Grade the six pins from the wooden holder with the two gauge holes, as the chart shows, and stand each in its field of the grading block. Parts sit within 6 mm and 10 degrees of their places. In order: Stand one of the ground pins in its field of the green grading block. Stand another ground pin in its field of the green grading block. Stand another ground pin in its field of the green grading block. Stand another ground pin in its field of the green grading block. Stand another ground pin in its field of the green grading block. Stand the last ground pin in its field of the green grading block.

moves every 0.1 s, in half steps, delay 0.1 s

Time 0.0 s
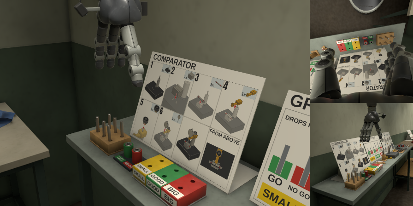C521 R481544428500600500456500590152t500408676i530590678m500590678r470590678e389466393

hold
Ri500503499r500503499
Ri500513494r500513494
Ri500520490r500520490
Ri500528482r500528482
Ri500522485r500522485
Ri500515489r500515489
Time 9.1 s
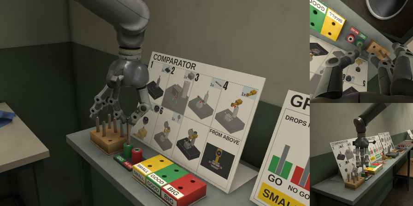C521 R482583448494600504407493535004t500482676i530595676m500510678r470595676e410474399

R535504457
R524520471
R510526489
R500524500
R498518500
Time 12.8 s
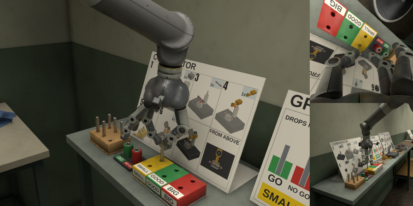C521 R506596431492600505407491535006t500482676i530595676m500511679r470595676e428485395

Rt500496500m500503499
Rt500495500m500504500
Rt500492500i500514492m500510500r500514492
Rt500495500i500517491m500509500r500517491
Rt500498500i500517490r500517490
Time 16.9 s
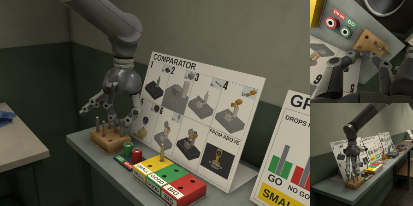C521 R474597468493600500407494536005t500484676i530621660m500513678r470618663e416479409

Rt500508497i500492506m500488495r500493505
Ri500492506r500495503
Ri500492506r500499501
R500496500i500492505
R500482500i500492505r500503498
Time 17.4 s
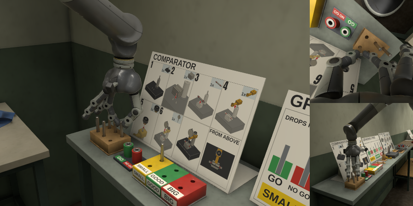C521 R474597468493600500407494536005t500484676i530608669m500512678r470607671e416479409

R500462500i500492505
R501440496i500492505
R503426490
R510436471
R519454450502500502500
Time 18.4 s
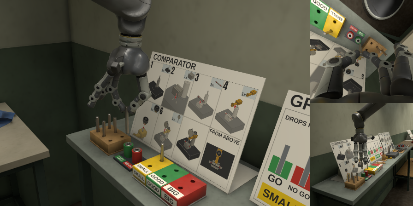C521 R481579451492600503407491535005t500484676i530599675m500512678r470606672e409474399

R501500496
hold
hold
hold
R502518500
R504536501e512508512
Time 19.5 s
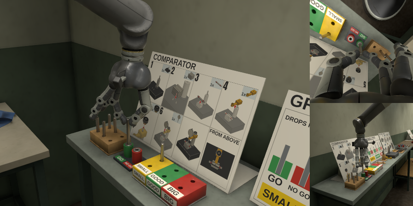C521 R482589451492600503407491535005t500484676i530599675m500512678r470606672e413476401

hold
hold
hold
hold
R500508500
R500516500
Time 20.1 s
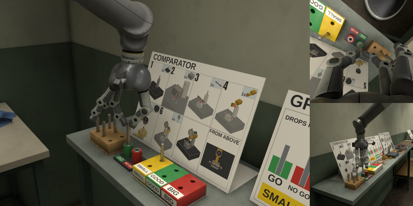C521 R482589451492600503407491535005t500484676i530599675m500512678r470606672e413476401

R500518500
R500510500
R500484500
R502460498
R508452489
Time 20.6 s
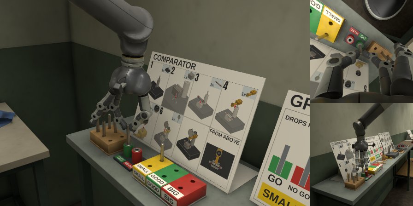C521 R482588451492600503407491535005t500484676i530599675m500512678r470606672e412476401

R515460480
R529480466
R535504457
R525520469
R510526487
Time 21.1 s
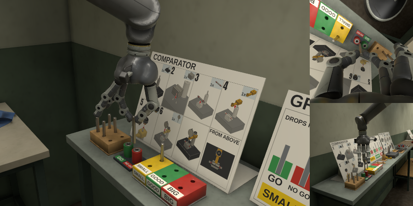C521 R488585442492600503407491535005t500484676i530599675m500512678r470606672e414476398

R500524498
R500518500
R500508500
R498506500
hold
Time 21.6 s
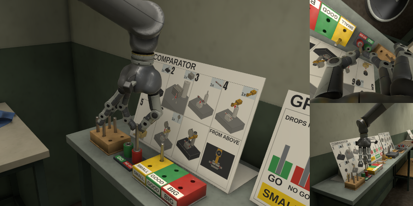C521 R488588442492600503407491535004t500485676i530599675m500512678r470606672e415477398

hold
R500480498
R503454496
R518432486500502500500
R535430471500506500500
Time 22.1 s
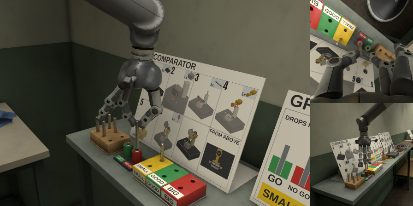C521 R490579441492600503407492536005t500484676i530599675m500512678r470606672e413475397

R558454452500510500500
R574482438500512500500
R583500433500512502500
R581510433500512500500
R562532446500510500500
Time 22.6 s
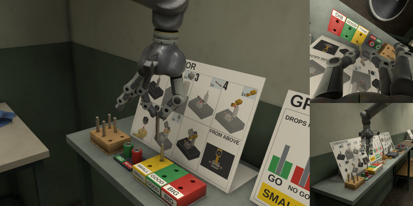C521 R510574425492600504411491545005t500484676i530599675m500512678r470606672e423482394

R542552464500508500500t500508497m500489496
R523554483
R507542495
R498520500
hold
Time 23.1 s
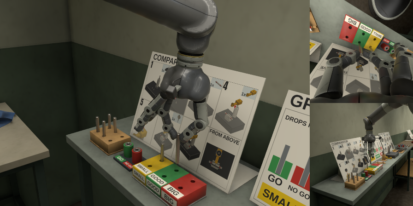C521 R516585419491600504413490549005t500485676i530599675m500513678r470606672e430487392

R500498502500500498500
hold
hold
hold
R502514498502500502500
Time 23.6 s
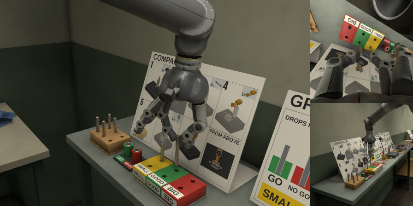C521 R515585420492600504413491548005t500485676i530599675m500513678r470606672e430486392

R502528498501500504500
R502536498
R502536500t500506498m500491497r500502499
R500538502t500502499m500497499r500501500
R500536500t500499500m500501500
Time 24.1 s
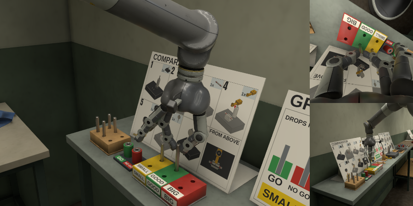C521 R516593420490599505413489548005t500485676i530599675m500513678r470606672e434490392

R498520500t500498500m500502500
R498506500t500497500m500503500
Rt500495500m500504500
Rt500492500i500512492m500508500r500509494
Rt500494500i500519488m500506500r500507495
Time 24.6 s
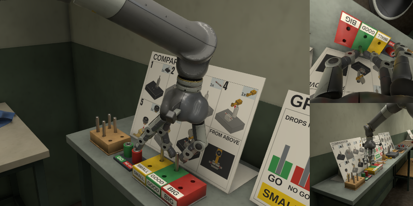C521 R516597420490599505413489548015t500480676i530601674m500518678r470606672e434491392

R500490500i500519487r500513490
R500472500i500514489r500509493
R493456507t500499500
R475452521500498500500i500503497r500507495
R454462538500496500500i500504497
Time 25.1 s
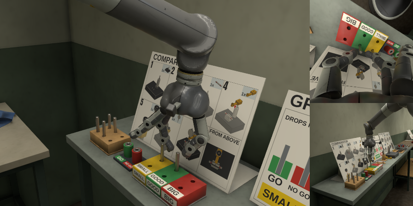C521 R515590421491599505413489548023t500476676i530617664m500522678r470615666e431487392

R438478554500496500500r500505496
R428492562500494500500r500506494
R426500566498494500500i500505496r500506495
R426500564498494500500i500505495
R426500564500494500500r500505496
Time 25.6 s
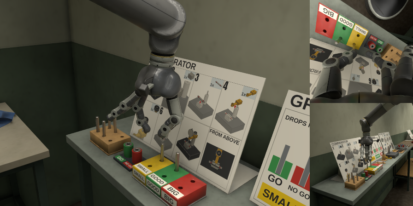C521 R494587438491600504410491543023t500475676i530621660m500522678r470622660e418478397

R426500564500494500500i500504496
R426502564500494500500
R426502566500494500500
R426500564500494500500
R426500562500494500500
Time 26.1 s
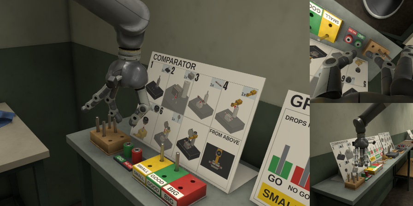C521 R475587455492600503408492539023t500475676i530621660m500522678r470625657e408473401

R433500559i500505496
R444500548500496500500
R461500533
R477500519500498500500i500501499
R491500509
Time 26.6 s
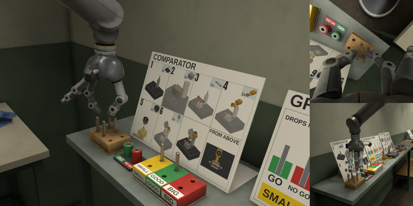C521 R460587467493600502407492536023t500475676i530625657m500522678r470625657e403472404

hold
hold
hold
hold
hold
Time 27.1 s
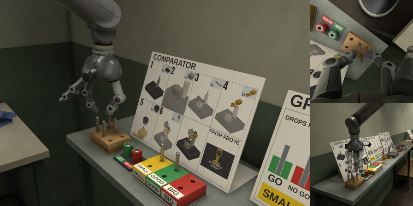C521 R460587468493600503407492535023t500475676i530625657m500522678r470625657e403472404

hold
R502514500
R504528499500500502500
R504536499499500504500
R502536498t500504500m500495500
R500528500t500505500m500494500
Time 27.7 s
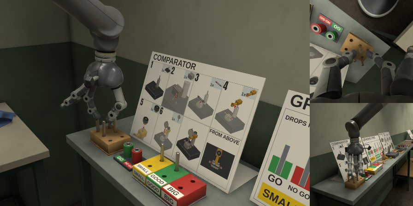C521 R460594468491600502407491535022t500476676i530625657m500522678r470625657e408474406

R498520500t500505500
Rt500505500m500494500
R500502500t500505500m500494500
Rt500505500m500494500
Rt500505500m500494499
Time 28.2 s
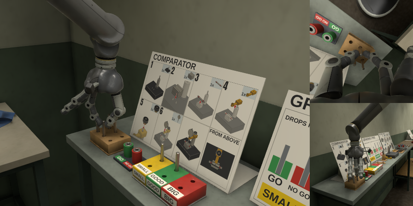C521 R460597468491600502407491535008t500483676i530625657m500513679r470625657e409475407

Rt500502499m500496498r500499501
Rt500504498i500496503m500491496r500497503
Rt500507497i500493506m500487494r500493506
Rt500507497i500493506r500492507
Rt500508497i500492506m500487495r500492507
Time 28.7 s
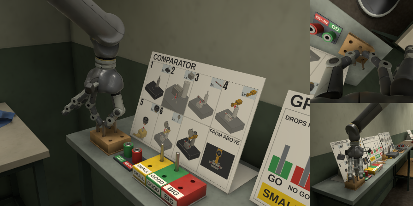C521 R460597468491600502407491535005t500483676i530619662m500512678r470618662e409475407

Ri500492506m500488495r500492506
Ri500492506r500492506
Ri500492505r500493505
R500496500i500492505r500494504
R500476500i500492505r500497502
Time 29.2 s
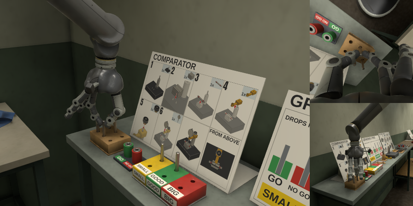C521 R460597468491600502407491535005t500483676i530607670m500512678r470609670e409475407

R502452498i500492505r500498501
R507430493i500493504r500498501
R516420484
R539440465r500497502
R562468448500500500500i500498501r500496502
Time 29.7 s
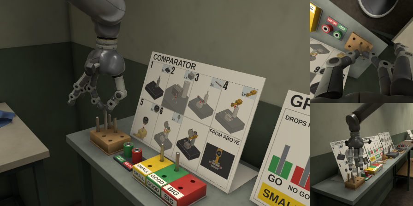C521 R465580464492600503407491535005t500483676i530599675m500512678r470605672e403471402

R573490440
R569498441500500500500
R553500457r500498501
R534500473500500498500i500499500r500497501
R516500486
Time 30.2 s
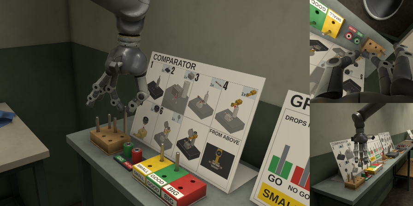C521 R481579451492600503407491535005t500483676i530597676m500512678r470599674e409474399

hold
Ri500498501r500496501
hold
hold
R498518498504500499500
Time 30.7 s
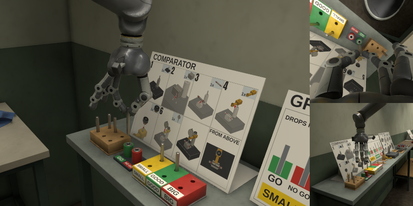C521 R481578450492600503407492535005t500483676i530595676m500512678r470595676e409473399

R497538495507500497500e496498501
R499540496505500497500
R500530500
R500522500
R498518500
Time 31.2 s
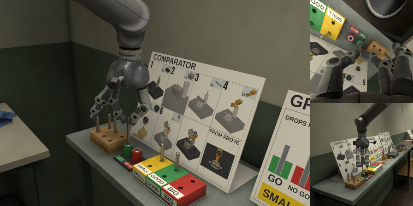C521 R481587450494600506407492535005t500483676i530595677m500512678r470595676e410474399

R498510500
hold
hold
R500508500
R500516500
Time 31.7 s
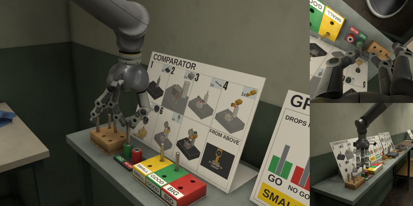C521 R481589450494600506406492535005t500483676i530595677m500512678r470595676e411474400

R500518500
hold
R500484500
R502460498
R508452489
